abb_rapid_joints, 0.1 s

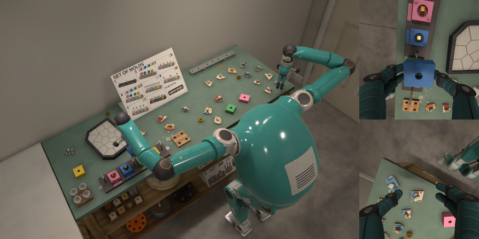R joints -38 91 86 134 -69 99 100, 287 -390 108, 0 0 -100, -51 86 0, 67, tips 0 -43 145, 12 42 147, -12 42 147. L joints 125 122 -87 94 -75 100 5, 382 571 142, 0 -1 -100, 100 9 0, 50, tips 0 33 145, 12 -34 147, -12 -34 147. Torso joints 354. Base. Camera -495 777 1354, 56 -32 -76, -56 -82 -7
T_ROB_R: MoveAbsJ [-38.0,91.4,86.2,133.9,-69.0,99.0,100.3], vmax, fine, tool0;
T_ROB_R: g_MoveTo 67.5;
T_ROB_R: Set_thumb [0.0,-42.8,145.3];
T_ROB_R: Set_index [11.5,41.8,146.6];
T_ROB_R: Set_middle [-11.5,41.7,146.6];
T_ROB_L: MoveAbsJ [124.7,121.6,-86.8,94.0,-74.9,99.8,5.4], vmax, fine, tool0;
T_ROB_L: g_MoveTo 49.7;
T_ROB_L: Set_thumb [0.0,33.3,145.2];
T_ROB_L: Set_index [11.5,-33.6,146.6];
T_ROB_L: Set_middle [-11.5,-33.6,146.6];
Set_torso [354.0];
Set_base [0.0,0.0,0.0];

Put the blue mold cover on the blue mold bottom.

T_ROB_R: g_MoveTo 68.1;
T_ROB_R: Set_thumb [0.0,-43.1,145.3];
T_ROB_R: Set_index [11.5,42.1,146.6];
T_ROB_R: Set_middle [-11.5,42.1,146.6];
T_ROB_L: MoveAbsJ [121.8,121.8,-87.6,85.1,-76.4,98.6,-7.5], vmax, fine, tool0;
T_ROB_L: g_MoveTo 35.1;
T_ROB_L: Set_thumb [0.0,6.2,136.6];
T_ROB_L: Set_index [11.5,-11.7,140.8];
T_ROB_L: Set_middle [-11.5,-11.2,140.7];
